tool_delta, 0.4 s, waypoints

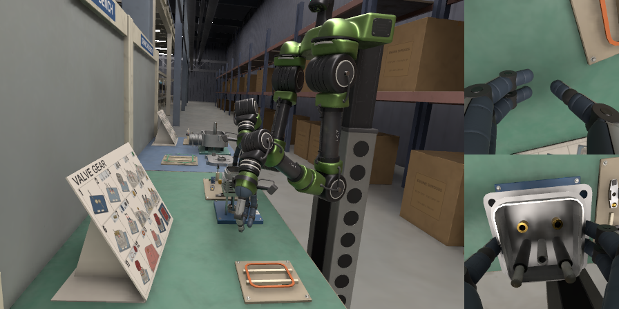R 44 275 1079, -10 100 1, -13 -2 99, 89, tips 0 -54 145, 12 53 147, -12 52 147. L 56 358 812, 0 100 0, -39 0 -92, 20, tips 0 19 145, 12 -18 146, -12 -18 147. Base. Camera 437, 1 19 98, 100 -6 0

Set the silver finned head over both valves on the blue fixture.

R494499551500500500485t500540494i500469497m500469497 L500500500500500500499t500500500i500500500m500500500 B500500500
